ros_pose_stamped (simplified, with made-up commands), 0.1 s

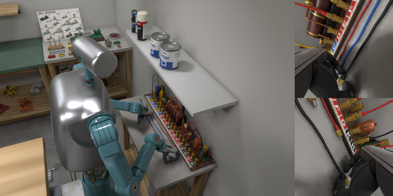R 427 -219 -1, 0 -43 -90, 100 -1 1, 9, tips 17 30 106, 18 64 107, 6 43 74. L 418 199 -2, -4 42 -91, -100 -9 -1, 9, tips 17 -30 106, 18 -63 107, 6 -44 74. Base. Camera -22 -838 1131, 31 70 -65, 92 -38 3
right_pose: {position: {x: 0.4273, y: -0.2189, z: -0.0015}, orientation: {x: 0.696, y: 0.685, z: -0.152, w: 0.157}}
right_gripper: {position: 0.0089}
right_thumb: {thumb_x: 0.0173, thumb_y: 0.0296, thumb_z: 0.1063}
right_index: {index_x: 0.0176, index_y: 0.0639, index_z: 0.1075}
right_middle: {middle_x: 0.0064, middle_y: 0.0432, middle_z: 0.0739}
left_pose: {position: {x: 0.4185, y: 0.1990, z: -0.0018}, orientation: {x: -0.723, y: 0.656, z: 0.159, w: 0.148}}
left_gripper: {position: 0.0086}
left_thumb: {thumb_x: 0.0171, thumb_y: -0.0296, thumb_z: 0.1062}
left_index: {index_x: 0.0180, index_y: -0.0630, index_z: 0.1070}
left_middle: {middle_x: 0.0064, middle_y: -0.0435, middle_z: 0.0742}
base: {forward: 0.0000, left: 0.0000, turn_left: 0.000}

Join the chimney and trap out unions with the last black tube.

right_pose: {position: {x: 0.4268, y: -0.2180, z: -0.0035}, orientation: {x: 0.694, y: 0.686, z: -0.155, w: 0.154}}
right_gripper: {position: 0.0022}
right_thumb: {thumb_x: 0.0172, thumb_y: 0.0346, thumb_z: 0.1063}
right_index: {index_x: 0.0176, index_y: 0.0599, index_z: 0.1084}
right_middle: {middle_x: 0.0064, middle_y: 0.0433, middle_z: 0.0733}
left_pose: {position: {x: 0.4197, y: 0.1984, z: -0.0048}, orientation: {x: -0.721, y: 0.658, z: 0.161, w: 0.147}}
left_gripper: {position: 0.0021}
left_thumb: {thumb_x: 0.0181, thumb_y: -0.0346, thumb_z: 0.1061}
left_index: {index_x: 0.0180, index_y: -0.0590, index_z: 0.1080}
left_middle: {middle_x: 0.0063, middle_y: -0.0435, middle_z: 0.0743}
